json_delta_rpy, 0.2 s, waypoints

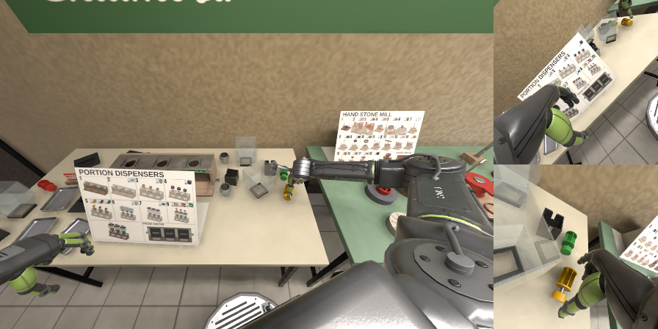R 461 -393 64, -7 6 -100, 75 -66 -9, 67, tips 15 -9 124, 15 102 124, 6 44 74, -10 40 66, -22 40 60. L 332 300 253, 0 0 -100, -82 58 0, 59, tips 15 -10 125, 24 -84 125, 6 -84 126, -10 -40 66, -22 -39 60. Base. Head -21 45. Camera 97 -30 675, 66 -26 -71, -37 -93 0

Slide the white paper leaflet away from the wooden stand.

{"right": {"position": {"x": -0.2, "y": 0.4, "z": 10.0}, "rotation": {"roll": 0.0, "pitch": 0.1, "yaw": 0.0}, "grip": 0.71, "thumb": {"thumb_x": 0.1, "thumb_y": -0.2, "thumb_z": -0.6}, "index": {"index_x": 0.1, "index_y": 0.2, "index_z": -0.1}, "middle": {"middle_x": 0.0, "middle_y": -0.1, "middle_z": -0.6}, "ring": {"ring_x": 0.0, "ring_y": 0.1, "ring_z": 0.1}, "little": {"little_x": 0.5, "little_y": -0.1, "little_z": -0.6}}, "left": {"position": {"x": 0.1, "y": 0.0, "z": 0.0}, "grip": 0.61, "thumb": {"thumb_x": 0.0, "thumb_y": 0.4, "thumb_z": 0.0}, "index": {"index_x": 0.0, "index_y": -0.7, "index_z": 0.0}, "middle": {"middle_x": 0.0, "middle_y": -0.3, "middle_z": 0.0}, "ring": {"ring_x": 0.0, "ring_y": -0.1, "ring_z": -0.7}, "little": {"little_x": 0.2, "little_y": 0.1, "little_z": 0.0}}, "base": {"forward": 0.0, "left": -0.1, "turn_left": 0.0}}
